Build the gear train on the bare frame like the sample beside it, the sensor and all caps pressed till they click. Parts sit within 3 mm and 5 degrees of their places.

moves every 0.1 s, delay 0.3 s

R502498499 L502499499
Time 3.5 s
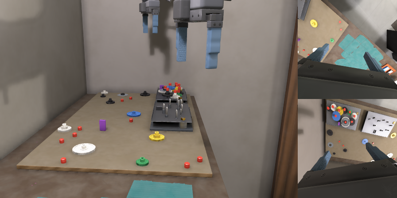C515 R499506547500600500536500407110e584358574 L524519385500600500536500407110e609466291

hold
B503501500
L501498500 B506503500
B510505500
B512506500
B515508500
B518510500
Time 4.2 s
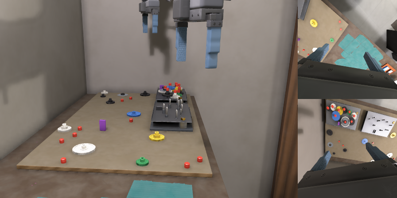C515 R498506546500600500536500407110e582358572 L523519384500600500536499407110e607466289

B521511500
B523512500
B525512500
B528514500
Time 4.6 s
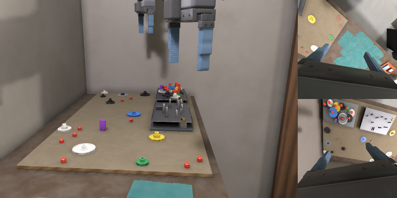C515 R493506540500600500536500407110e577358566 L518519378500600500536500407110e602466283

B529515500
B531516500
B532516500
B533517500
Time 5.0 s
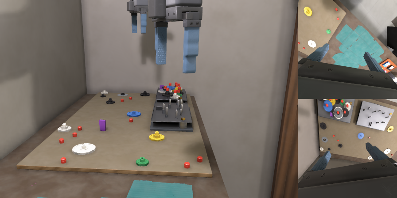C515 R485506532500600500536500407110e569358557 L509519369500600500536499407110e594466274

R502498500 B534517500
B535517500
L502498500 B535518500
B534518500
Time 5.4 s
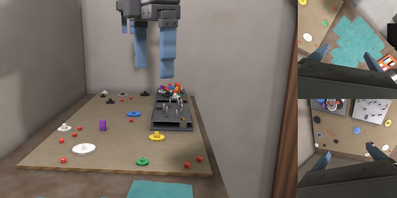C515 R474506520500600500536500407110e559358546 L499519358500600500536500407110e583466262

B534518500
B535518500
B533516500
B533516500
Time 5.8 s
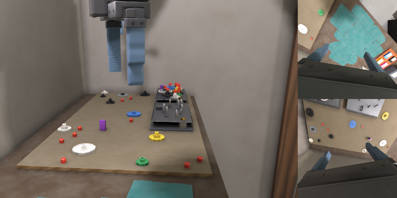C515 R464506509500600500536500407110e548358533 L489519346500600500536499407110e573466250

B530515500
B528515500
B527514500
B525513500
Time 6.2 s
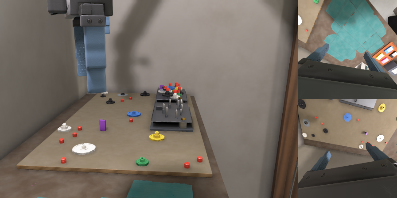C515 R453506497500600500536500407110e538358523 L478519334500600500536500407110e562466239

B523511500
B520510500
B517509500
B514507500
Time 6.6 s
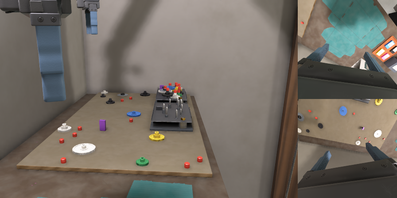C515 R445506488500600500536500407110e530358514 L470519325500600500536500407110e555466230

B511506500
B508504500
B505503500
hold
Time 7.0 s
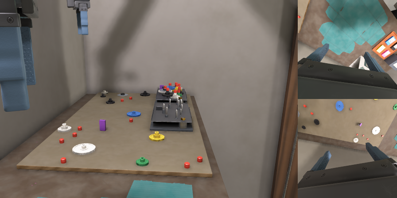C515 R440506482500600500536500407110e526358509 L465519320500600500536500407110e550466225

hold
hold
hold
Re494514509
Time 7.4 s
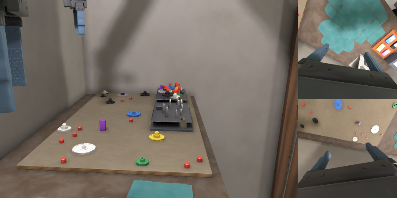C515 R439506481500600500536500407110e525358507 L464519318500600500536500407110e549466224

Re498522521
Re501527527
R502498500e501527526
Re501529526
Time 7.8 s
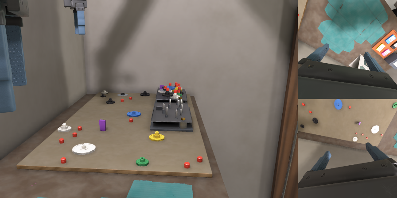C515 R439506481500600500536500407110e526361512 L464519318500600500536500407110e549466224

Re500530525
Re500533525
Re500534524
Re500535523
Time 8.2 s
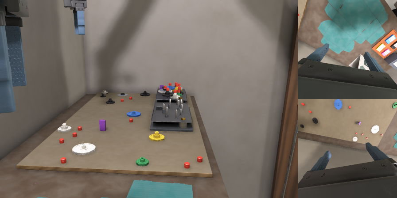C515 R439506481500600500536500407110e530370523 L464519318500600500536500407110e549466224

Re500537523
Re500539522
Re500539520
Re500541519
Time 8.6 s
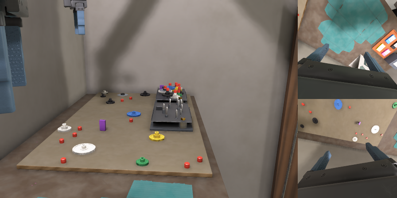C515 R439506481500600500536500407110e534383534 L464519318500600500536500407110e549466224

Re499541517
Re499542516
Re498540513
R503498501e498540511
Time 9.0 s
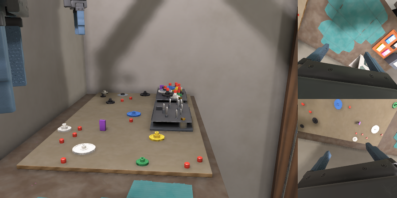C515 R439506481500600500536500407110e537398544 L464519318500600500536500407110e549466224

R504497501e500536510
R505497501e497533506
R505497501e497531505
R505498502e496529503
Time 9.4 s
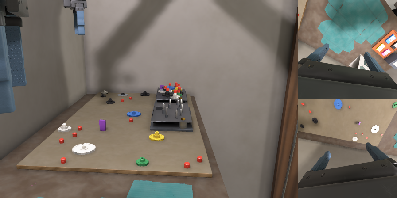C515 R439506481500600500536500407110e540413550 L464519318500600500536500407110e549466224

R516526508503500495500e500567508
R504498501500500500500e499557505
R500490500e498527501
R497482499e493475497
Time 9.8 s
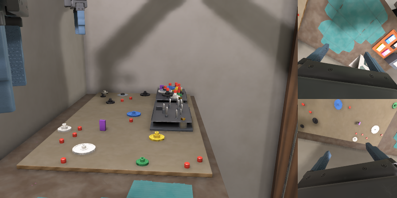C515 R439506481501600500536500407110e541431554 L464519318500600500536500407110e549466224

Re491474496
R503497498
Re491481497
hold
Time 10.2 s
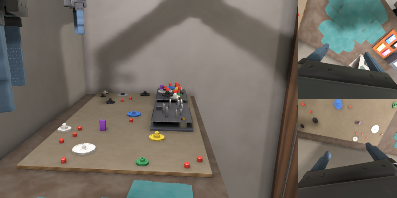C515 R439506481500600500536499407110e542444555 L464519319500600500536499407110e549466224

hold
Re493487497 Le496501505
hold
hold
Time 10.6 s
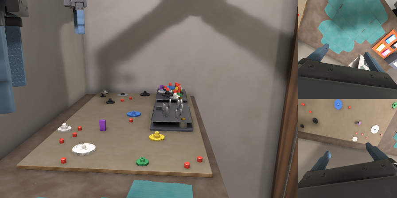C515 R439506480500600500536500407110e542443555 L464519318500600500536500407110e549466224

hold
hold
Re492492496 Le496502505
hold
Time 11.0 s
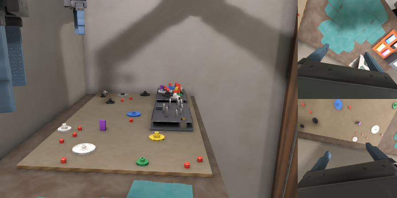C515 R439506481500600500536500407110e542443555 L464519318500600500536500407110e549466224

hold
hold
hold
hold
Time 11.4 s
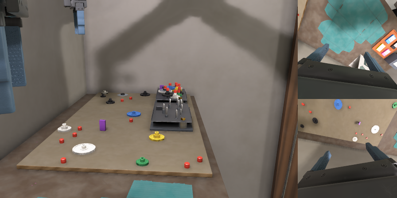C515 R439506481500600500536500407110e542444555 L464519318500600500536500407110e549466224

R509501502500500500460
R518504505500500500460
R531509510500500500460
R541513514500501501460
R549517516500502500460e541551508
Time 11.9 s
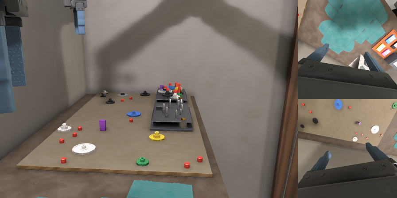C515 R441506481501600500536500407110e546448556 L464519318500600500536500407110e549466224

R550517517500503500468e543545505
R550517516500503500500e544541502
R550517516500503500500e547538500
R550517516500503499500
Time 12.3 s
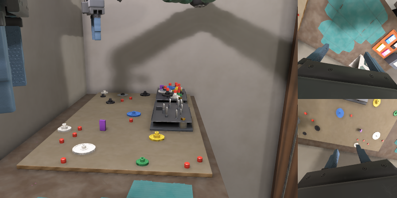C515 R460514489500600499533500406032e565471560 L464519318500600500536500407110e549466224

R551517517501504499500
R550517517501504500500
R551517517500503500500e555525492
R550517517500503500500e555519491
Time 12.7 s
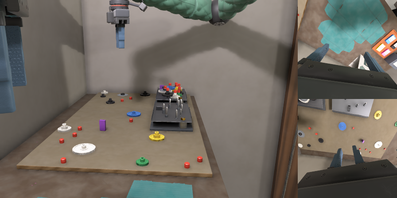C515 R477520495500600499530499405032e587488559 L464519318500600500536500407110e549466224

R549517517500503500500e554515489
R550517517500504500500e556514486
R551517517500504499500e557511484
R549517516501504500500e555507483
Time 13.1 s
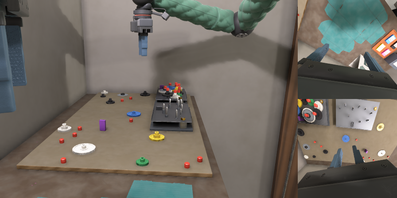C515 R497528502499600500525500403032e613498555 L464519318500600500536500407110e549466224

R550517516501503500500
R549517517500503500500
R547516516500503500500
R539513514500504500500e541517470
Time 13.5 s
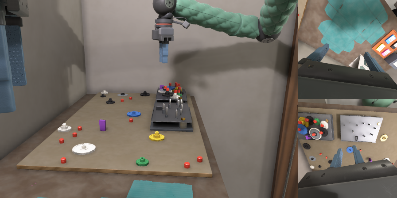C515 R517535510499600500520500402032e640502547 L464519318500600500536500407110e549466224

R531510510500503500500e530523469
R522507507500503500500e519516479
R514503504e509503492
R507502502
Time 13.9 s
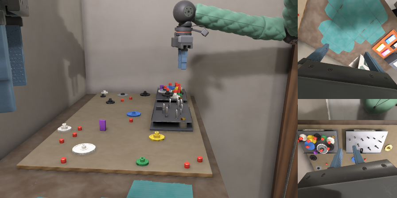C515 R535542516499600500515500401032e661507534 L464519318500600500536500407110e549466224

R503499500
hold
hold
hold
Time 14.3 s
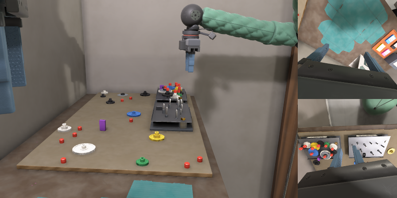C515 R540544518499600500513500401032e665508531 L464519318500600500536500407110e548466225

hold
R502498499
R502497499
hold
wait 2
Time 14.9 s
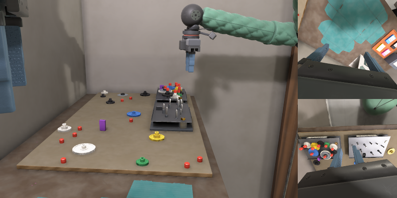C515 R540544518499600500513500401032e665508531 L464519318500600500536500407110e549466224

R494501495
R485503491
R470506485500501500500
R459509480
R451510477500502500500
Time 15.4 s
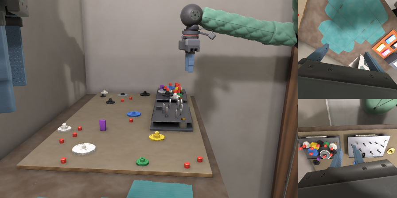C515 R537544516499600500513500401032e661509533 L464519318500600500536500407110e549466224

R451510476500502500500
R452510476500502500500
R452510475500502501500
R452510475500503501500
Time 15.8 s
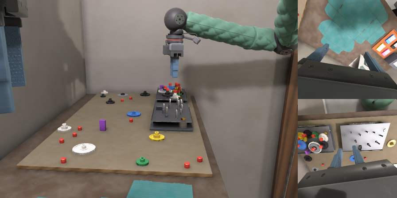C515 R518549507500600500511500401032e639515540 L464519318500600500536499407110e548466225

R452510476
R450510476500503500500
R451511476
R450511475500503501500
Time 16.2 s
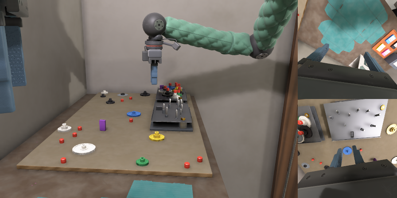C515 R498554497500600500507500400032e614519543 L464519318500600500536499407110e549466224

R451510475499503501500
R451509476499503501500
R452510476
R452510476500502501500
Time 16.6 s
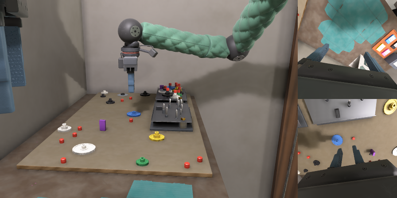C515 R474560486500600500503500400032e589521542 L464519318500600500536499407110e549466224

R452510475500503501500
R451510475
R451511475499502501500
R451510476499502501500e450518463
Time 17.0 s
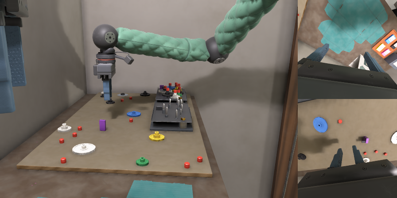C515 R456564477500600501499501400032e567524536 L464519318500600500536499407110e549466224

R454510476500503501500
R461508479500503501500
R468506483
R479504488500501501500
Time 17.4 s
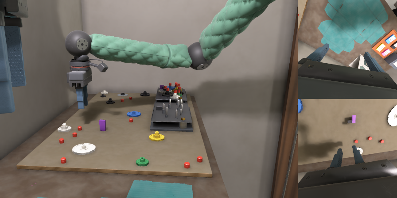C515 R436569468500600500496500400032e549529524 L464519318500600500536499407110e549466224

R488502492500501500500
R496500496
hold
R501498500
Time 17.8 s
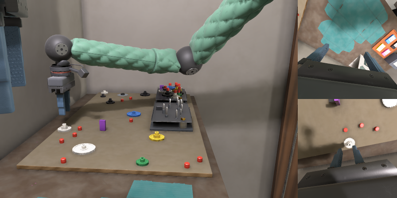C515 R426572462500600500494500400032e540532516 L464519318500600500536500407110e549466224

hold
hold
hold
R502498500
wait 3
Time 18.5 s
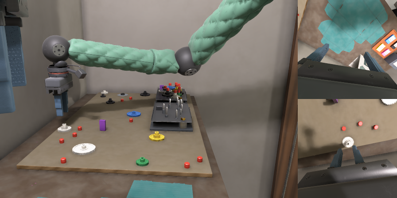C515 R425572462500600500493500400032e539532515 L464519318500600500536500407110e549466224

R503506498
R504514497
R504520497
R502519498
R502515499
R501508499
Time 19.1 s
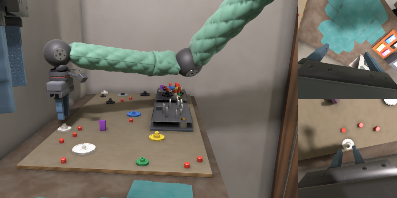C515 R426577461500600500493500400032e541533514 L464519318500600500536500407110e549466224

R501502499
hold
hold
R502498500500500501468
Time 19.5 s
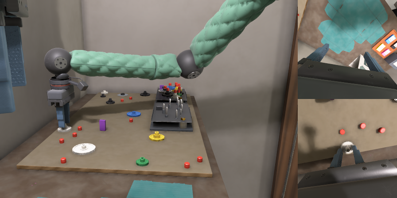C515 R426582461500600500494500400032e541535513 L464519318500600500536500407110e549466224

hold
hold
R501498500
hold
hold
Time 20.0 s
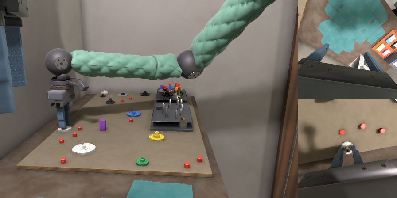C515 R426582461499600500494500400012e542535513 L464519318500600500536500407110e549466224

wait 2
R503490500
R507481500
R520471501
R535468501
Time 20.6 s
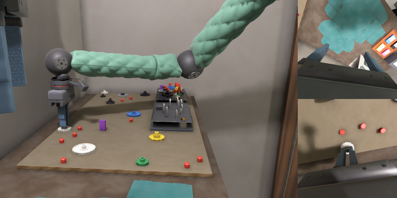C515 R426581461499600500494500400012e542535514 L464519318500600500536500407110e549466224

R546471503
R553478504
R557484504e532485528
R557487504e530475533
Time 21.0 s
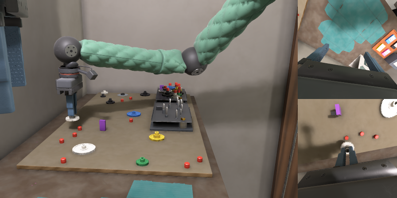C515 R438570462499600500494500400012e550531522 L464519318500600500536500407110e549466224

R557490504e533478529
R559493503
R559493503
R559493504
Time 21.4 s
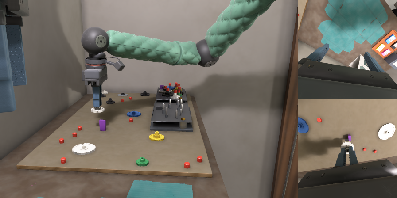C515 R461565464499600500494500400012e565523536 L464519318500600500536500407110e549466224

R558493504
R559494504
R558495503
R558496503
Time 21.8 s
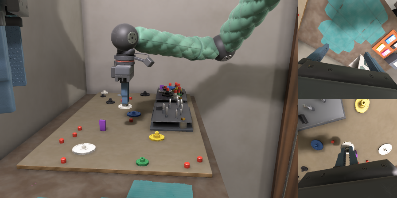C515 R485562466499600500494500400012e586520543 L464519318500600500536500407110e549466224

R556497503
R553499503
R544502503
R535505502
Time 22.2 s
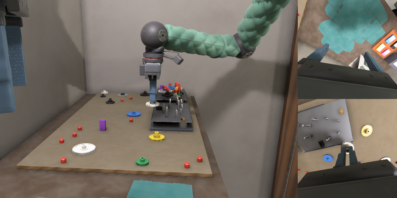C515 R511561468499600500494500400012e609517545 L464519318500600500536500407110e549466224

R521507501
R510507500
R504505500
R502501500
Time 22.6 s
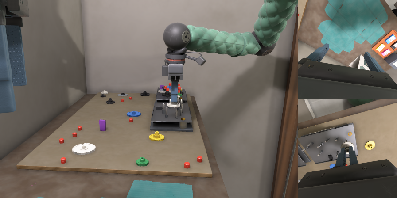C515 R522563469499600500494500400012e624515544 L464519318500600500536500407110e549466224

hold
hold
R502499499
R502501499
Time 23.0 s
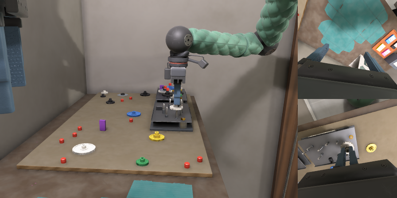C515 R523565469499600500494500400012e626515544 L464519318500600500536499407110e549466224

R502503499
R502505500
R502509500
R501512500
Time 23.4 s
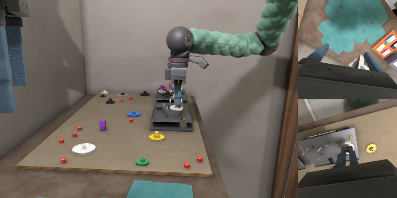C515 R524565469499600500494500400012e626515543 L464519318500600500536500407110e549466224

R501513499
R501513499
R501509499
R501504500
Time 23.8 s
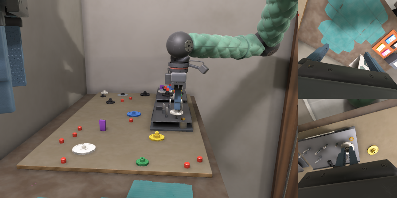C515 R523571469499600500494500400012e627516543 L464519318500600500536500407110e549466224

hold
R502499500
hold
hold
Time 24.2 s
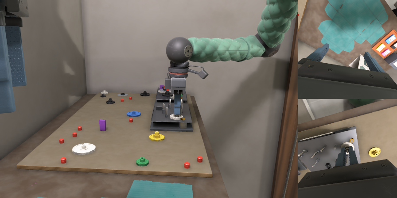C515 R523573469499600500494500400012e627517542 L464519318500600500536500407110e549466224

R501499499500500500510
hold
hold
hold
R501497500
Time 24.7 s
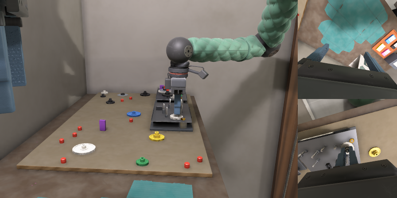C515 R524573469499600500494500400019e627517542 L464519318500600500536500407110e549466224

R501491499
R500483497
R495475486
R490472474
R484481462
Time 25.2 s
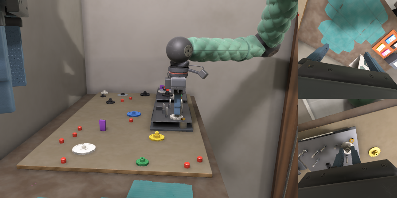C515 R523571469499600500494500400022e626516543 L464519318500600500536500407110e549466224

R480493454e438524491
R479503451e426510498
R480507452499500500510e419495504
R482508455e431503494
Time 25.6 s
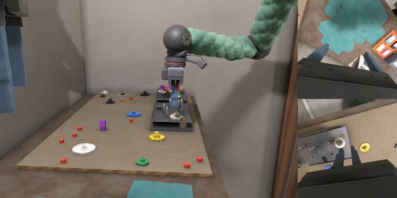C515 R518563457499600500494500400022e608523541 L464519318500600500536500407110e549466224

R482509455
R482508454
R481508452
R480509451500500500500e453529460
